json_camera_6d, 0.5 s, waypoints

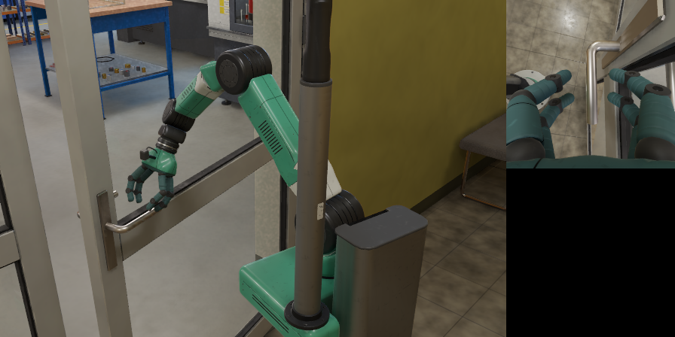R -292 90 1476, -37 93 1, -84 -34 43, 48, tips 18 -32 146, 18 32 146, -18 32 146, -18 -32 146. Camera 1775, -1 -91 -42
{"arm": {"position": [-0.292, 0.090, 1.476], "rotation": [-0.400, -0.154, -0.904, -0.838, -0.339, 0.428], "gripper": 0.048, "thumb": [0.018, -0.032, 0.146], "index": [0.018, 0.032, 0.146], "middle": [-0.018, 0.032, 0.146], "ring": [-0.018, -0.032, 0.146]}}

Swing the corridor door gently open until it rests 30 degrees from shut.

{"arm": {"position": [-0.293, 0.097, 1.480], "rotation": [-0.397, -0.154, -0.905, -0.838, -0.342, 0.426], "gripper": 0.029, "thumb": [0.018, -0.023, 0.144], "index": [0.018, 0.019, 0.143], "middle": [-0.018, 0.019, 0.143], "ring": [-0.018, -0.019, 0.143]}}
